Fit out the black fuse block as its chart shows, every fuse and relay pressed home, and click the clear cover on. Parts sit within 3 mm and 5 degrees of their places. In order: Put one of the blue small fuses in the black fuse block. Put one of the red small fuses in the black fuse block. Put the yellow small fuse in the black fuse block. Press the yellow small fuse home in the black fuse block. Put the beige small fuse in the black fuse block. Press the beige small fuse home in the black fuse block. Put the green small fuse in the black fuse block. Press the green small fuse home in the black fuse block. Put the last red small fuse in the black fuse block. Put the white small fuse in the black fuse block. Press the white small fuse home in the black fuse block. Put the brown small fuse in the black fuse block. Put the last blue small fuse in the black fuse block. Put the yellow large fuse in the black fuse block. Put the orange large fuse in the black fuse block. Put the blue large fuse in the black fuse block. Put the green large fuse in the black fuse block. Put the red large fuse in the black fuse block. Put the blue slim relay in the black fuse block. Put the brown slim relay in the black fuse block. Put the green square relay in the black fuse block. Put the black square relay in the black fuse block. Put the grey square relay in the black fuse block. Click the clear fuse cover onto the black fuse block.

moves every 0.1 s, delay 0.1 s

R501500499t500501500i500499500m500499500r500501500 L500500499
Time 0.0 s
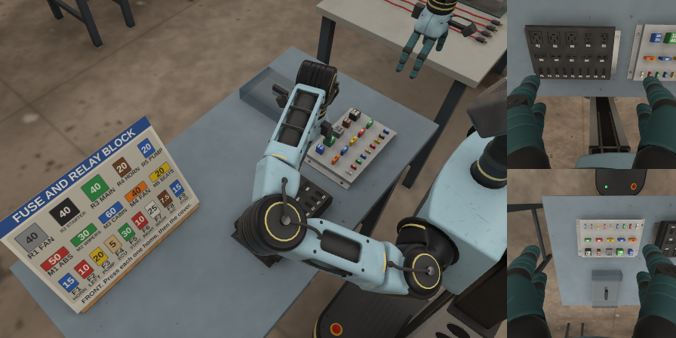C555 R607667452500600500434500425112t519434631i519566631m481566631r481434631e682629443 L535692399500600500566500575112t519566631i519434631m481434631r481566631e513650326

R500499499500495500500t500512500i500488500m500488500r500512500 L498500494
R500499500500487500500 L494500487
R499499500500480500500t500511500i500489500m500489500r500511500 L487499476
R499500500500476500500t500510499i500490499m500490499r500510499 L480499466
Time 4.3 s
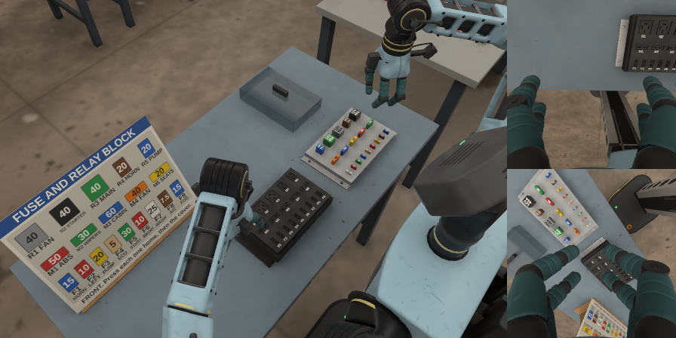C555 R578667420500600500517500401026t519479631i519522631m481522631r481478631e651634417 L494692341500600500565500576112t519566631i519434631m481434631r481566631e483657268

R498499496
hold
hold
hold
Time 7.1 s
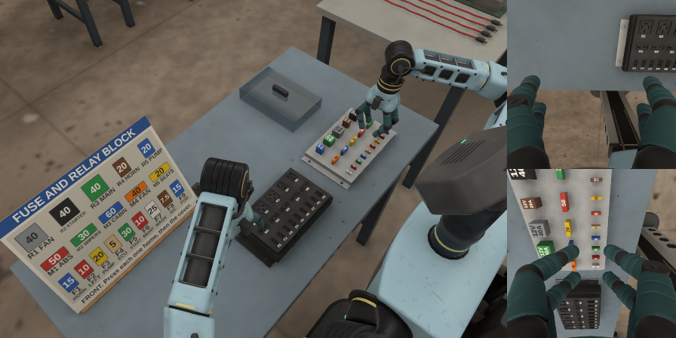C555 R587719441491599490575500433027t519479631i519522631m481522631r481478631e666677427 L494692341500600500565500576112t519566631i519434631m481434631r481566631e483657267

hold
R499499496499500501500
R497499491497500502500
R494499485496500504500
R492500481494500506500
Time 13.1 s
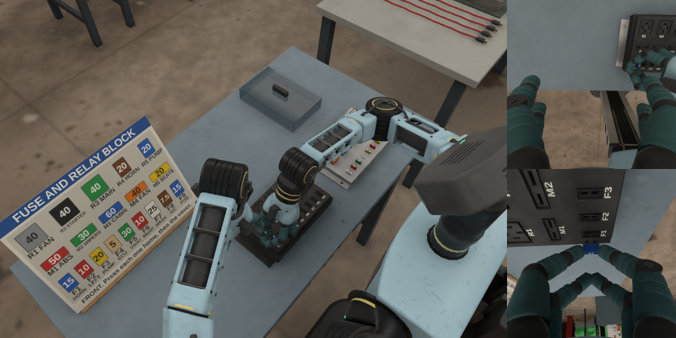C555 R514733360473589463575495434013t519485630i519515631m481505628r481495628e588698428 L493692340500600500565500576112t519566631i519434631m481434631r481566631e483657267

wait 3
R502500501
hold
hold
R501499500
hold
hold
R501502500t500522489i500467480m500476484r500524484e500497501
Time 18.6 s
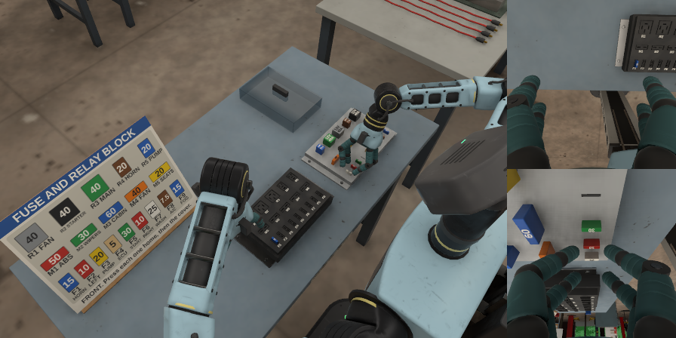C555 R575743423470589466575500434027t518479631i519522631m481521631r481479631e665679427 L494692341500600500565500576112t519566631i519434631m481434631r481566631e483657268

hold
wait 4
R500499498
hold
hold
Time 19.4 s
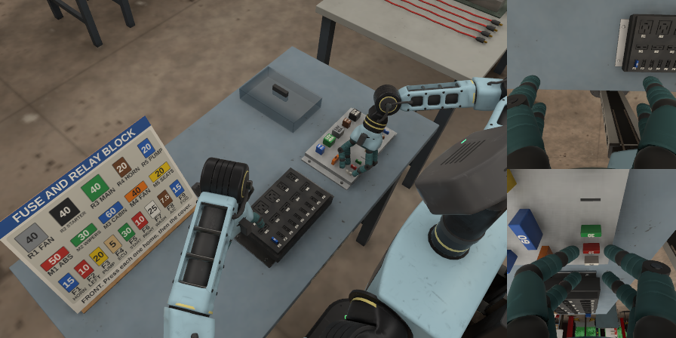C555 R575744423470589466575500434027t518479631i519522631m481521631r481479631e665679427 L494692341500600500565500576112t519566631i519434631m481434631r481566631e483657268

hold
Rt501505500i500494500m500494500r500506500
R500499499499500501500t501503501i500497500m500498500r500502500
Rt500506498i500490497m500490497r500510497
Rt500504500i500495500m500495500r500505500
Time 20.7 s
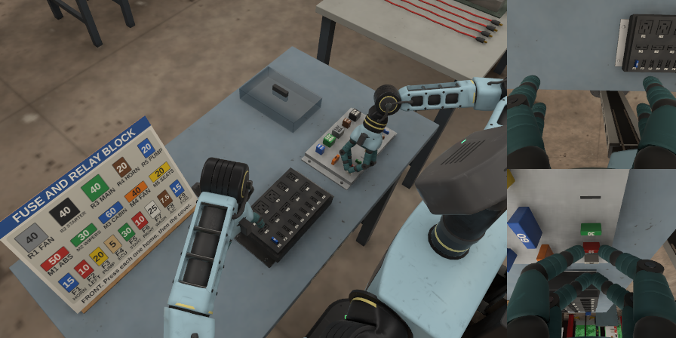C555 R575744423469588465575500434013t519485630i519515630m481506628r481494628e665679427 L494692341500600500565500576112t519566631i519434631m481434631r481566631e483657268

R497482495
R492477490
R480476479500500499500
R468477467
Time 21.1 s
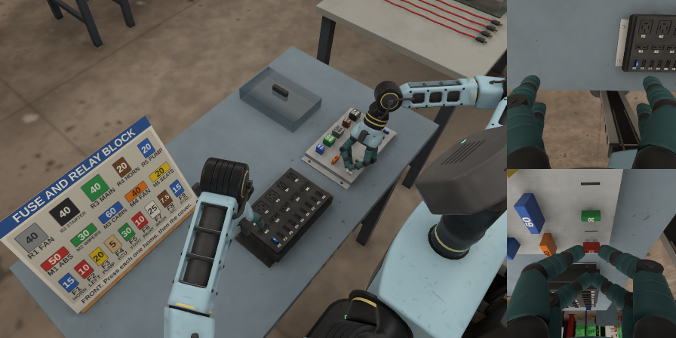C555 R573738421469589465575500433013t519486630i519515631m481505628r481495628e664679428 L494692341500600500565500576112t519566631i519434631m481434631r481566631e483657268

R459482459
R455487454499500499500e452524525
R453492452
R453495451
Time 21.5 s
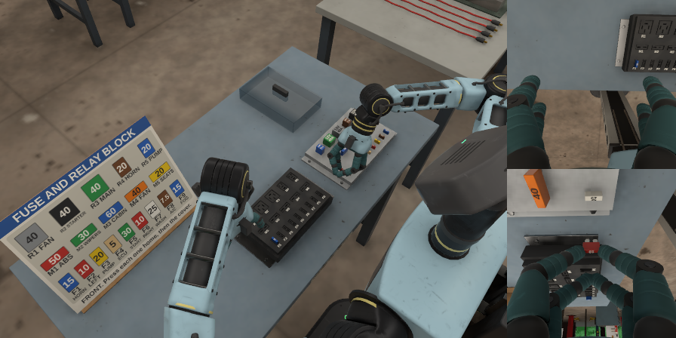C555 R560732408471589465575498433013t519486630i519515631m481505628r481495628e650687436 L494692341500600500565500576112t519566631i519434631m481434631r481566631e483657268

R453498451
R453498451499500500500
R453499451
R453499451
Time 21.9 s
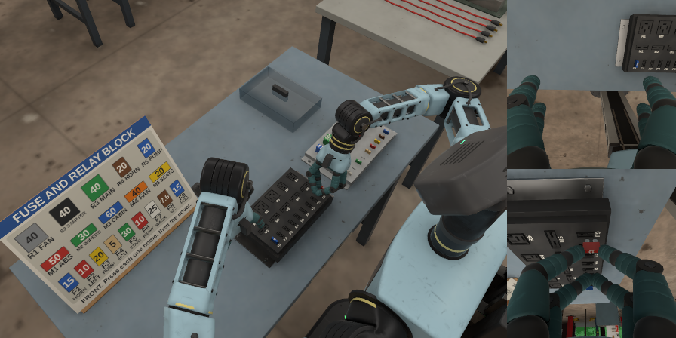C555 R544731392472589464575497434013t519486630i519515631m481505628r481495628e627694440 L494692341500600500565500576112t519566631i519434631m481434631r481566631e483657268

R453500451499500500500
R454500451
R459500456
R465500462
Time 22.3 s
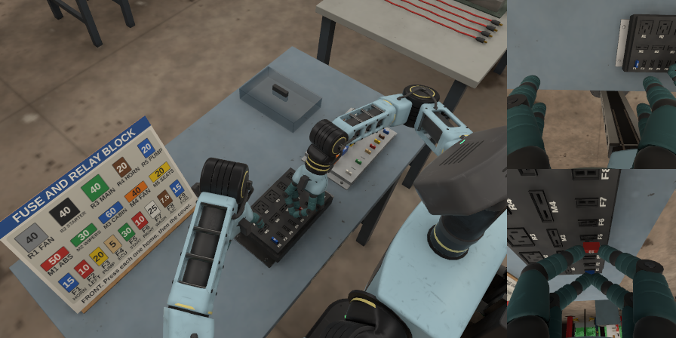C555 R529732376473589463575496434013t519486630i519515631m481505628r481495628e604698436 L494692340500600500565500576112t519566631i519434631m481434631r481566631e483657268

R473500471
R481501479
R488503487
R493504493500500500500
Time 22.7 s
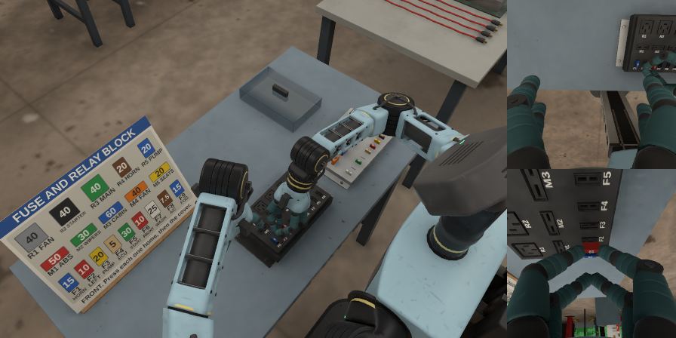C555 R520732367473589464575496434013t519486630i519515631m481505628r481495628e595698432 L493692340500600500565500576112t519566631i519434631m481434631r481566631e483657267

R497504496
hold
hold
hold
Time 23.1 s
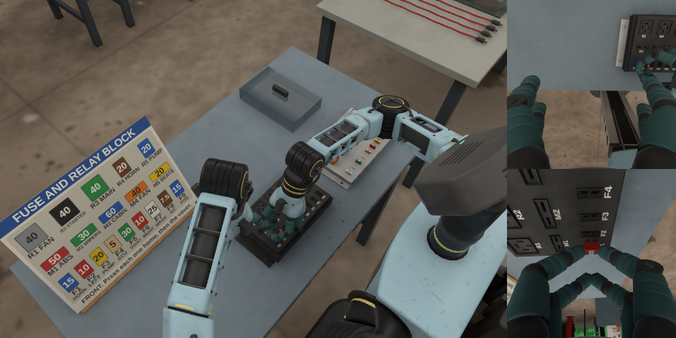C555 R518733365473589464575496434013t519486630i519515631m481505628r481495628e592699431 L493692340500600500565500576112t519566631i519434631m481434631r481566631e483657267

hold
hold
hold
R502499501
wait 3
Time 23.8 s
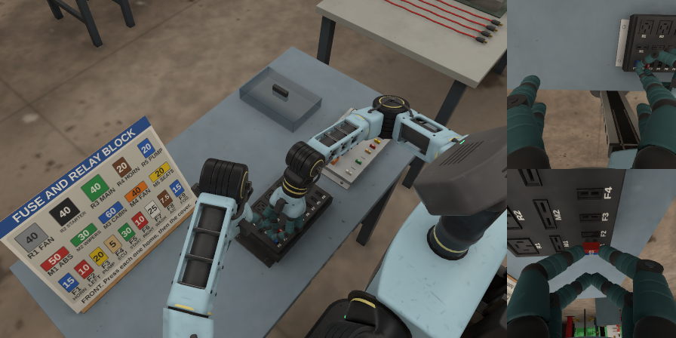C555 R518733365473589464575496434013t519486630i519515631m481505628r481495628e593699431 L493692340500600500565500576112t519566631i519434631m481434631r481566631e483657267

hold
R501502500t500521490i500467480m500477485r500523485
R501504500t500523489i500464477m500474482r500526482
R501506500t500524488i500463476m500473481r500527481
R501506500
R501505500
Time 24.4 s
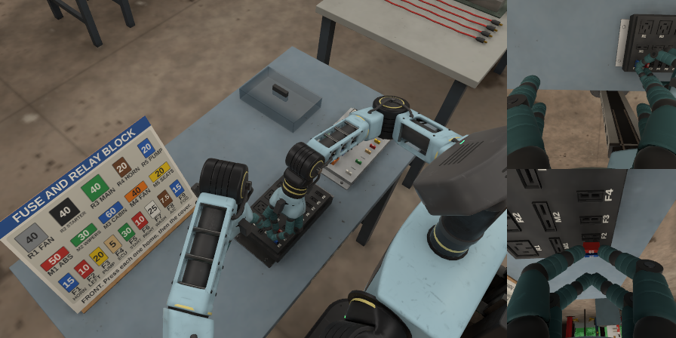C555 R518734365473589464575496434012t519486630i519514631m481505628r481495628e593700431 L493692340500600500565500576112t519566631i519434631m481434631r481566631e483657267

R501504500
R501503500
R501504500
R501505500
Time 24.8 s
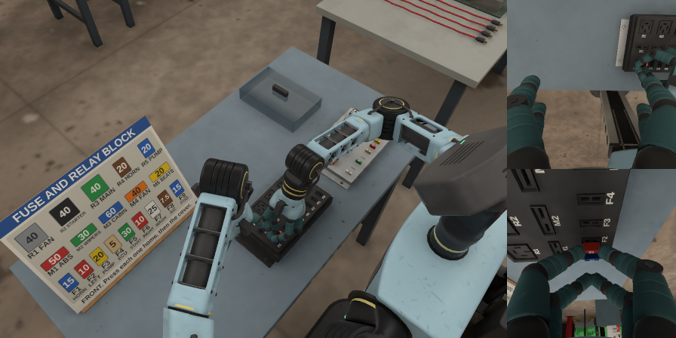C555 R518735365473589463575496434012t518486630i519514630m481505628r481495628e593700431 L494692340500600500565500576112t519566631i519434631m481434631r481566631e483657267

R501506500
R501507500
R501508500
R501508501
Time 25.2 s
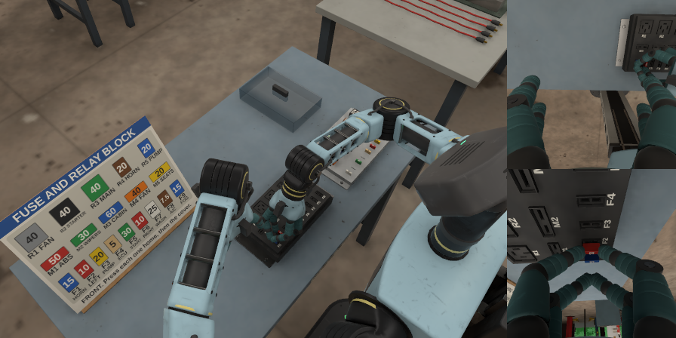C555 R518736365473589464575496434012t518486630i519514630m481505628r481495628e593700431 L494692340500600500565500576112t519566631i519434631m481434631r481566631e483657267

R502508501
R502508501
R501506500
hold
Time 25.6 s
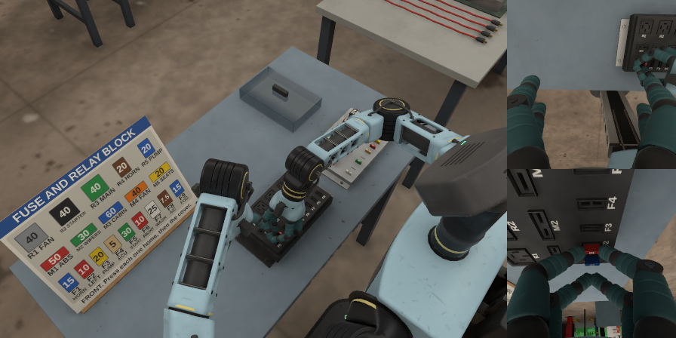C555 R518737365473589464575496434012t518486630i519515631m481505628r481495628e593701431 L494692340500600500565500576112t519566631i519434631m481434631r481566631e483657268

hold
R501503500t500512495i500479490m500486492r500514492e501498501
R501500500t500499500i500499500m500501500r500501500
R501499500499500500500t500498500i500502500m500502500r500498500
R501498500t500496500i500504500m500504500r500496500
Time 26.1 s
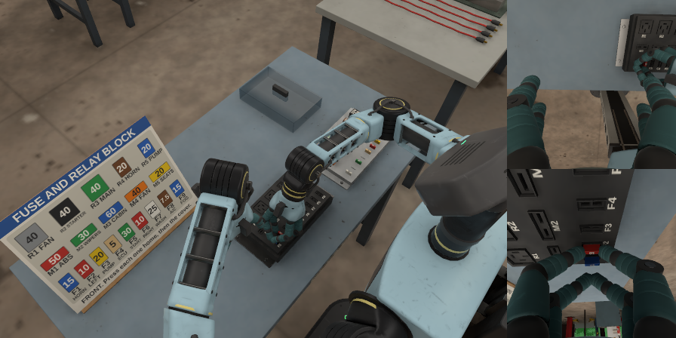C555 R518737365473589464575496434015t518485630i519516631m481507628r481494628e593700431 L494692340500600500565500576112t519566631i519434631m481434631r481566631e483657268

R501493500t500494501i500505500m500509501r500490501
R502487500t501493501i500505500m500511502r500489502
R504480501t501497501i500503500m500510502r500489502
R508476505i500501500m500507502
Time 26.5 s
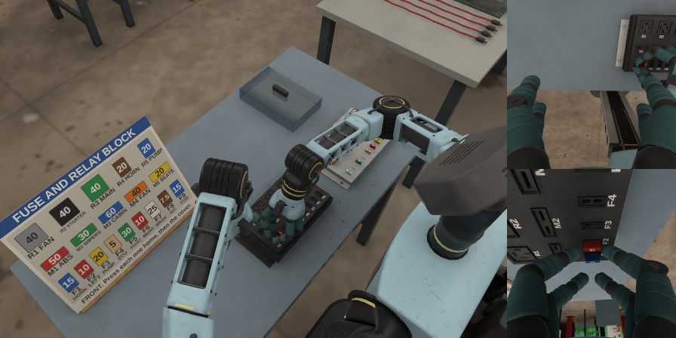C555 R518735365473589463575495434024t518480630i519521631m481513629r481487629e593699431 L493692340500600500565500576112t519566631i519434631m481434631r481566631e483657267

R519476518r500495501
R531480531501500501500m500503501
R542487541r500498501
R547494546
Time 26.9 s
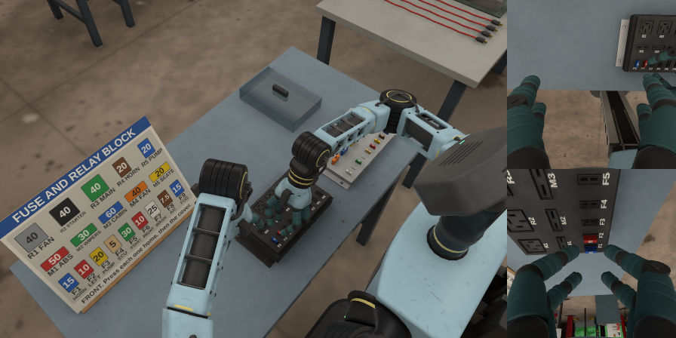C555 R524727372472589464575496434026t519479631i519522631m481520631r481480631e603696436 L493692340500600500565500576112t519566631i519434631m481434631r481566631e483657267

R549498548
R549500548
R549500548501500500500
R549500548
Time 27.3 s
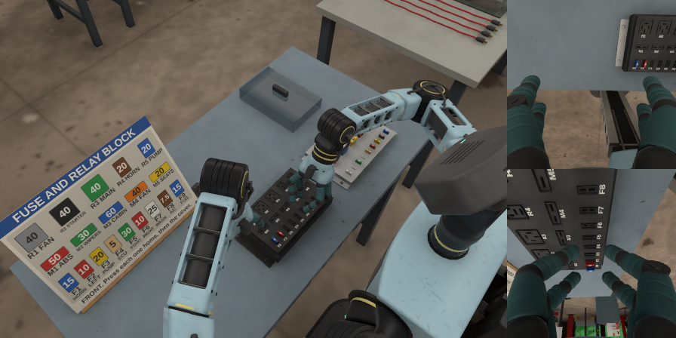C555 R540726388471589464575497434026t519479631i519522631m481521631r481479631e626693440 L494692340500600500565500576112t519566631i519434631m481434631r481566631e483657267

R549500548
R549501548
R549500548501499500500
R549500548
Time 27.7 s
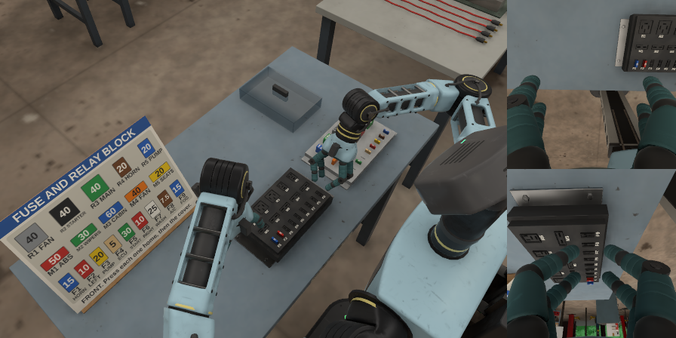C555 R553726402471589465575498433026t519479631i519522631m481521631r481479631e644689438 L494692341500600500565500576112t519566631i519434631m481434631r481566631e483657267

R549500548
R549500548501500500500
R549500549
R549500549
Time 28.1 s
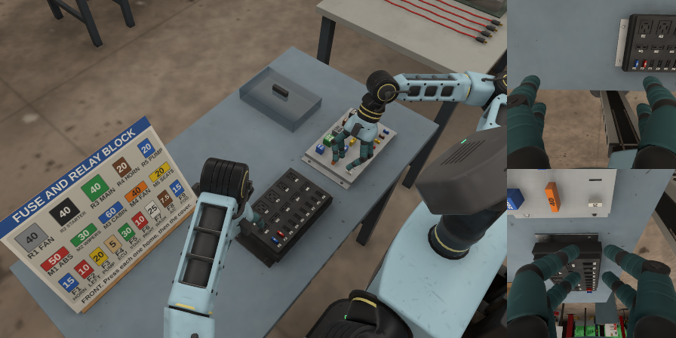C555 R571726421470589465575499434026t519479631i519522631m481521631r481479631e665678428 L494692341500600500565500576112t519566631i519434631m481434631r481566631e483657267

R549500548
R549501548501500500500e518488482
R546509545
R542519541
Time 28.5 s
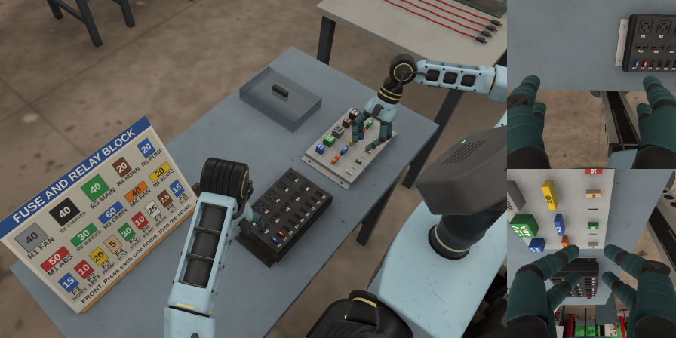C555 R585726435470589465575500434026t519479631i519522631m481521631r481479631e671673422 L494692341500600500565500576112t519566631i519434631m481434631r481566631e483657267

R531530530
R520536519
R511535509
R505529503
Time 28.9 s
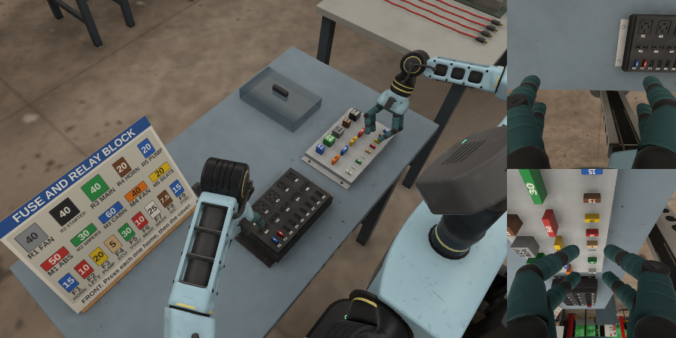C555 R596736447469589465575500434026t519479631i519522631m481521631r481479631e672673421 L494692341500600500565500576112t519566631i519434631m481434631r481566631e483657267

R502521499
R501514499
R501509499
hold
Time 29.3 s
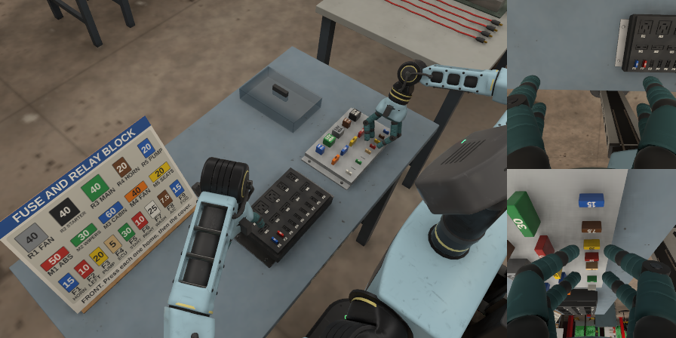C555 R597743448470589466575500434026t519479631i519522631m481521631r481479631e672673422 L494692341500600500565500576112t519566631i519434631m481434631r481566631e483657267

R500501499
hold
Rt500499500
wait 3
R499499498
hold
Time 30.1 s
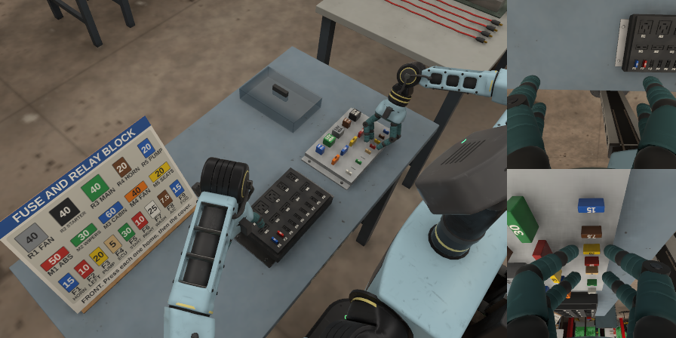C555 R597744448470589466575500434027t519478631i519522631m481521631r481479631e672673422 L494692341500600500565500576112t519566631i519434631m481434631r481566631e483657268

hold
hold
hold
Rt500511500i500489500m500489500r500511500
R500499499499500501500t500503499i500494498m500494498r500506498
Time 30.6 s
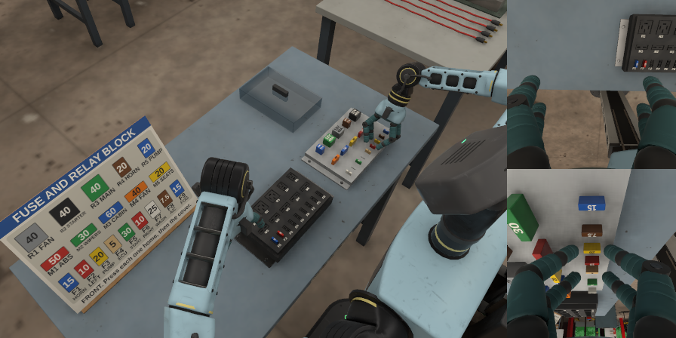C555 R596744448470589466575500434027t519478631i519522631m481521631r481479631e672673422 L494692341500600500565500576112t519566631i519434631m481434631r481566631e483657268

Rt500503500i500496500m500496500r500504500
Rm500495500r500505500
R501500499500500500500t500499501i500501501m500497501r500503501
Rt500499500m500496500r500504500
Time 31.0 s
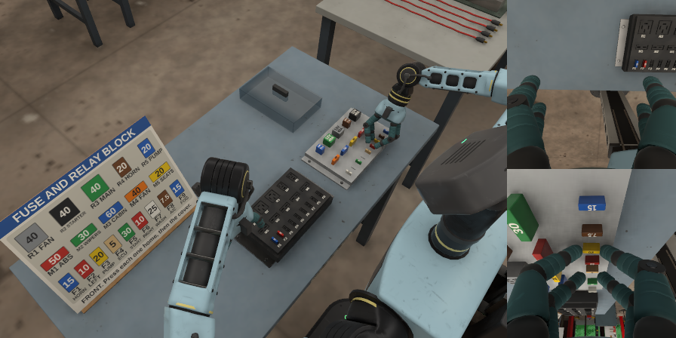C555 R596744448469588465575500434018t519482631i519517631m481513631r481487631e672674422 L494692341500600500565500576112t519566631i519434631m481434631r481566631e483657267

Rt500505499i500493498m500495498r500505498
R500499499t500511496i500484494m500487494r500513494
R500499499
R500498499t500507498i500489496m500494497r500507497
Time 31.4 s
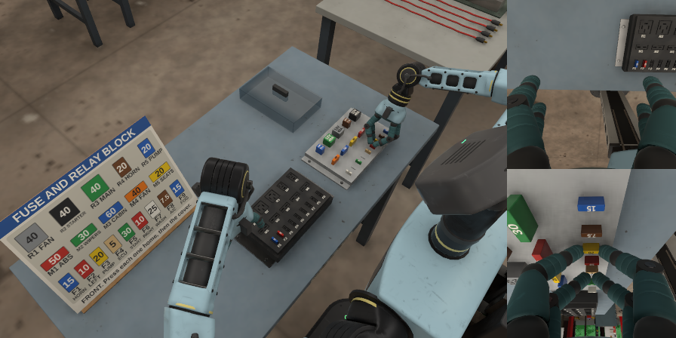C555 R597744448469589465575500434014t519485630i519515631m481506629r481493629e672674422 L494692341500600500565500576112t519566631i519434631m481434631r481566631e483657267

R500493498i500488496m500496498
R500487498t500507498m500495498r500505498
R496481494i500487495
R491477489t500508497m500494497r500506497
